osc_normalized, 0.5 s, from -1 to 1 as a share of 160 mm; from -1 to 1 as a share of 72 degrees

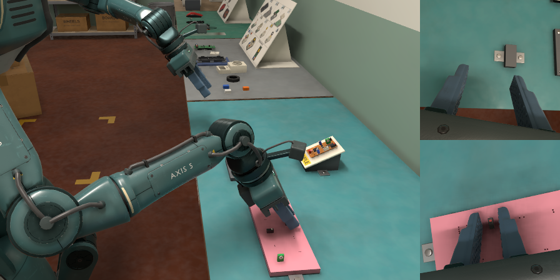R 562 -268 30, 56 -8 -83, -14 -99 0, 20. L 502 170 133, 57 -17 -81, -28 -96 1, 50. Base. Camera 279 -791 494, 21 86 -46, 97 -23 1

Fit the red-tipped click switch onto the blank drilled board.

[0.000, 0.000, 0.000, 0.000, 0.000, 0.000, 0.99, 0.000, 0.000, 0.000, 0.000, 0.000, 0.000, 0.09, 0.000, 0.000, 0.000]
